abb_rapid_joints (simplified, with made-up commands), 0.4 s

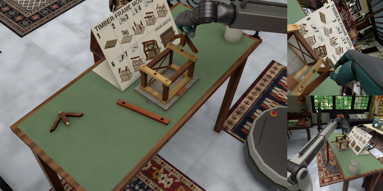R joints -34 104 289 -39 -89 36, 773 358 271, -8 -35 -93, 97 -23 0, 0, tips 16 38 122, 16 61 122, 7 32 70, -8 29 64, -18 30 57. Torso joints 697. Base. Camera 469 1438 1188, 27 -57 -78, -90 -43 0
MoveAbsJ [-34.2,104.3,289.2,-39.4,-89.1,35.8], v10, fine, tool0;
g_MoveTo 0.0;
Set_thumb [15.8,38.4,121.8];
Set_index [15.9,60.9,122.0];
Set_middle [7.1,32.4,70.2];
Set_ring [-8.0,28.9,63.8];
Set_little [-17.7,30.5,56.9];
Set_torso [697.1];
Set_base [0.0,0.0,0.0];

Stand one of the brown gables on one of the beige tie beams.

MoveAbsJ [-34.2,104.1,290.5,-39.4,-89.5,36.1], v20, fine, tool0;
Set_thumb [15.9,44.3,119.6];
Set_index [16.2,56.4,121.0];
Set_middle [7.1,33.0,74.8];
Set_ring [-8.0,29.9,66.4];
Set_little [-16.6,30.6,62.1];
Set_base [0.0,0.1,0.0];
